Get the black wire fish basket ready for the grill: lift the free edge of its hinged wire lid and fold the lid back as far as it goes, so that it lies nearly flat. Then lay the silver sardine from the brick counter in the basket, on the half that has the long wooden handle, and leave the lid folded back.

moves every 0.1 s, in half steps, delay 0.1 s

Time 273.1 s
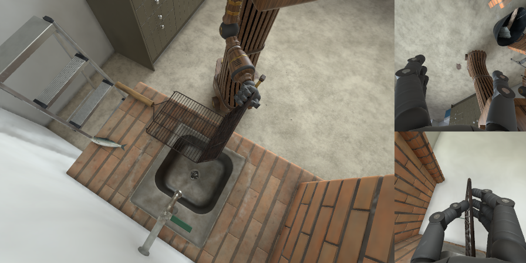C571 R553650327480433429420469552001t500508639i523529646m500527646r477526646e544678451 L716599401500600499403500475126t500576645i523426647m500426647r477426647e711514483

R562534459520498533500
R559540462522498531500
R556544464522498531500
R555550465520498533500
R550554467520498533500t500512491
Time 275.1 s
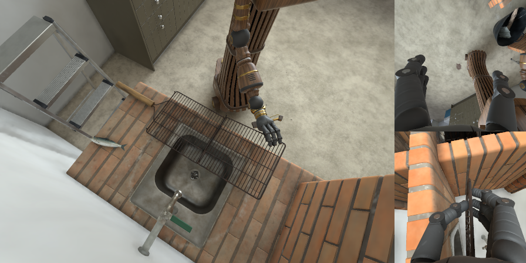C571 R591704303521491403489401507001t500508639i523528646m500527646r477526646e556676435 L716599401500600499403500475126t500576645i523426647m500426647r477426647e711514483

hold
Rt500513490i500494499r500492499
hold
R501498502
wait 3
Rt500507495i500497499m500497499r500496499
Rt500501500i500501500m500501500r500501500
Rt500499500i500502500m500502500r500502500
Rt500498499i500503500m500503500r500503500
Rt500497499i500504500m500504500r500504500
Rt500485502i500508500m500508500r500508500
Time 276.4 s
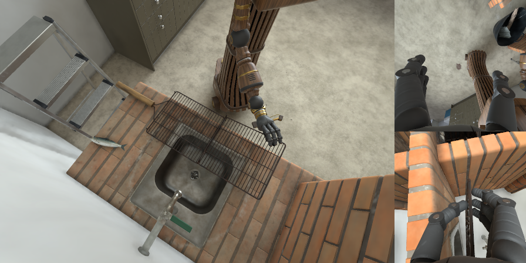C571 R591704303521491403489401507006t500505640i523531646m500530646r477529646e556676435 L716599401500600499403500475126t500576645i523426647m500426647r477426647e711514483

Rt500466503i500516500m500515500r500515500
Rt500459502i500515501m500515501r500515501
Rt500471501i500509500m500509500r500508500
Rt500484501i500501500m500501500r500501500
Ri500496500m500496500r500496500
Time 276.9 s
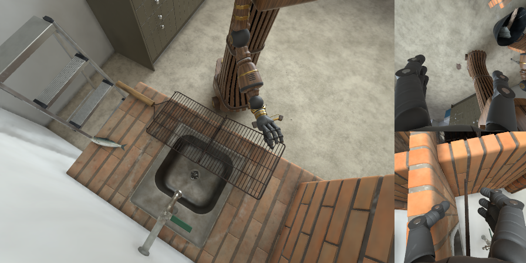C571 R591703303521491403489401507060t500467644i523547647m500545647r477544647e556676436 L716599401500600499403500475126t500576645i523426647m500426647r477426647e711514483

Ri500494500m500494500r500494500
Ri500493500m500493500r500493500
Ri500493500m500493500r500494500
Ri500494500
hold
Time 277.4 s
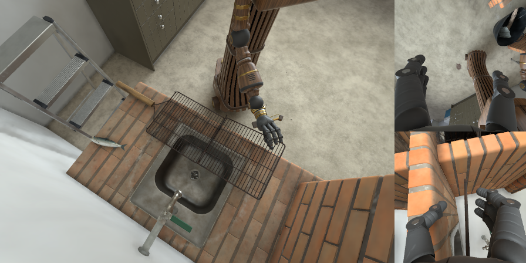C571 R591703303521491403489401507055t500464645i523538647m500537647r477536647e556676436 L716599401500600499403500475126t500576645i523426647m500426647r477426647e711514483

hold
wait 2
R500498500
R501496502
R500496503
R498498510
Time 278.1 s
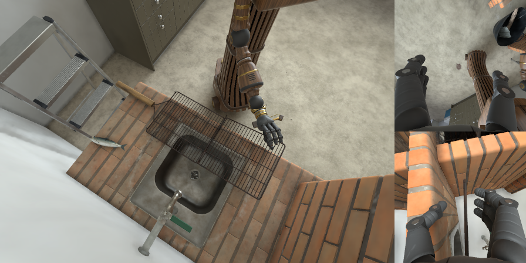C571 R591703303521491403489401507054t500464645i523536647m500535647r477535647e556676436 L716599401500600499403500475126t500576645i523426647m500426647r477426647e711514483

R496498520
R494498532
R488500545
R486502554
R486502563
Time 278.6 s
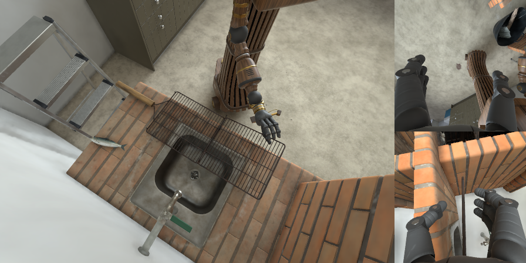C571 R589703311521491403489401506054t500464645i523535647m500535647r477535647e555677443 L716599401500600499403500475126t500576645i523426647m500426647r477426647e711514483

R487500562
R488498556
R492498539
R497500518
R500500503
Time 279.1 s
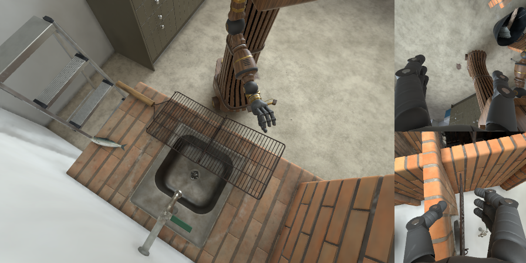C571 R586703325521491403489401507054t500464645i523535647m500535647r477535647e552678458 L716599402500600499403500475126t500576645i523426647m500426647r477426647e711514483

hold
hold
hold
R496482511507496496500
R489462520513494491500
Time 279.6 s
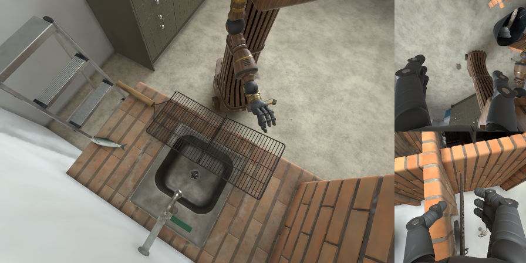C571 R586703325522492403489401506054t500464645i523535647m500535647r477535647e552678458 L716599401500600499403500475126t500576645i523426647m500426647r477426647e711514483

R473440524519496486500
R460428519522498483500
R460440506518500484500
R464462495512504489500
R467474489510506494500
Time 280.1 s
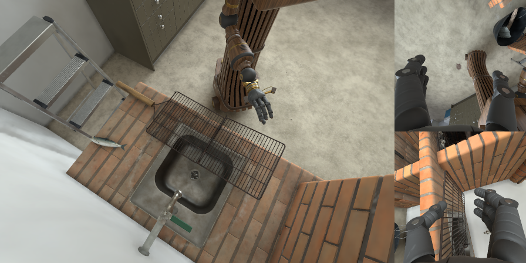C571 R578688329524505403476404489054t500464645i523535647m500535647r477535647e544677468 L716599402500600499403500475126t500576645i523426647m500426647r477426647e711514483

R468472488510508494500
R463470485509508492500
R441468475512512489500
R419466462514518488500
R411470456514522488500
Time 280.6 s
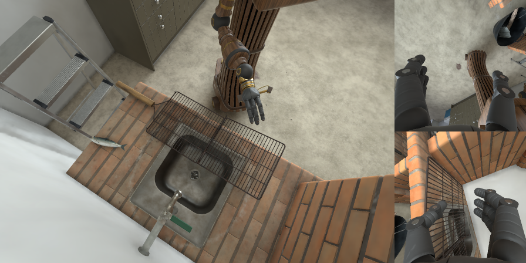C571 R565681323516514402468407481054t500464645i523535647m500535647r477535647e533676464 L716599402500600499403500475126t500576645i523426647m500426647r477426647e711514483

R408476455512524489500
R408480455511524491500
R408482455509526492500
R408486458506526492500
R406486460505526490500
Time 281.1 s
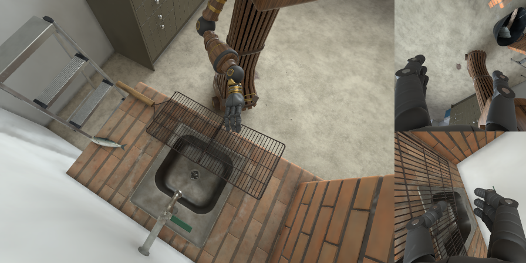C571 R539675311497523403455413481054t500464645i523535647m500535647r477535647e513672449 L716599401500600499403500475126t500576645i523426647m500426647r477426647e711514483

R405488461506528492500
R403488462506528492500
R405488464503526492500
R404490467503526492500
R403490471503528492500
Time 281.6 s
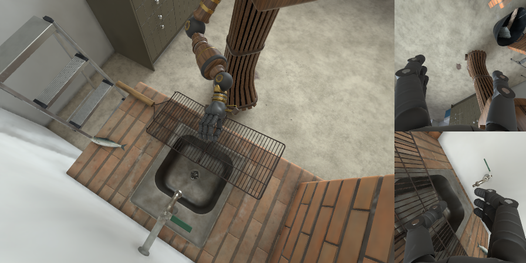C571 R513672301476529407444418489054t500464645i523535647m500535647r477535647e500663436 L716599401500600499403500475126t500576645i523426647m500426647r477426647e711514483

R403488473502528493500
R401488475502526493500
R401488475503526492500
R401486478502528490500
R401486480501528492500
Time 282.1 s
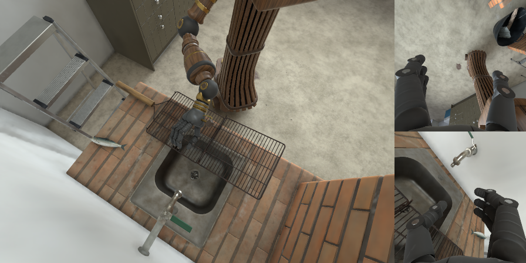C571 R485669293456534417436423502054t500464645i523535647m500535647r477535647e492655426 L716599401500600499403500475126t500576645i523426647m500426647r477426647e711514483

R399484485501526492500
R399484487501526492500
R399484490501528492500
R398484493501528492500
R400482497499526490500
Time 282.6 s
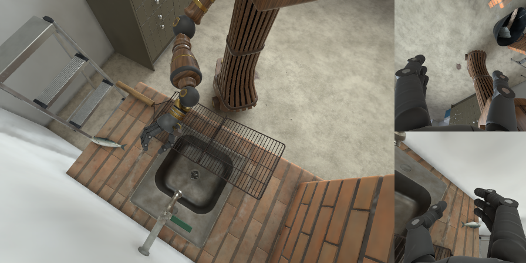C571 R457665290439539431433429519054t500464645i523535647m500535647r477535647e488646417 L716599401500600499403500475126t500576645i523426647m500426647r477426647e711514483

R399482500499526490500
R399482503499526490500
R399480509498526491500
R400478513496526490500
R401478517498526489500
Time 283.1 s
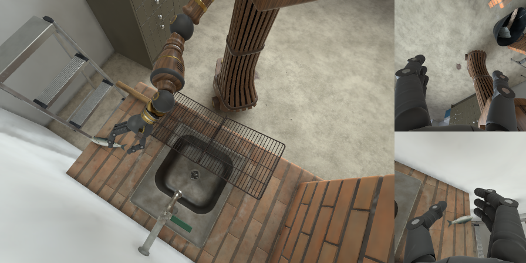C571 R429661291428544446433436537054t500464645i523535647m500535647r477535647e486638408 L716599401500600499403500475126t500576645i523426647m500426647r477426647e711514483

R401474523498526489500
R403474529496526490500
R407472533496526490500
R415472537496524490500
R434478534496518490500
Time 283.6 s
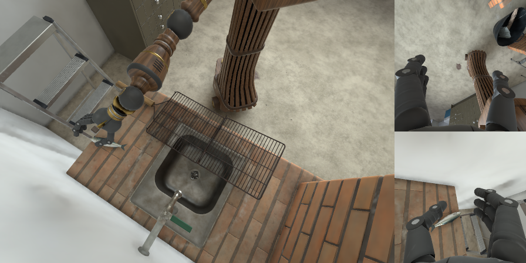C571 R402654298422551463437444554054t500464645i523535647m500535647r477535647e485626398 L716599401500600499403500475126t500576645i523426647m500426647r477426647e711514483

R456486525496512493500
R478492514
hold
hold
R502500499
